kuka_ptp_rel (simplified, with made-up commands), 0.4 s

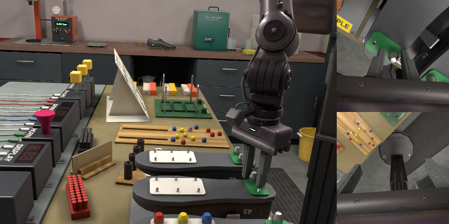R joints 148 11 -101 98 -84 55 174, 376 23 589, 0 0 -100, 0 -100 0, 110. L joints 14 113 -120 90 16 21 154, -42 662 154, 0 0 -100, 94 -35 0, 27. Torso joints 938. Base. Camera -238 1269 487, 54 -78 -32, -81 -58 5

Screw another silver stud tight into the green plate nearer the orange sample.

R: PTP_REL {A1 0.01, A2 0.03, A3 0.04, A4 0.06, A5 0.00, A6 0.00, A7 0.04}
L: PTP_REL {A1 -0.08, A2 -0.07, A3 0.02, A4 -0.01, A5 0.01, A6 -0.02, A7 -0.13}
L: GRIP(0.3)
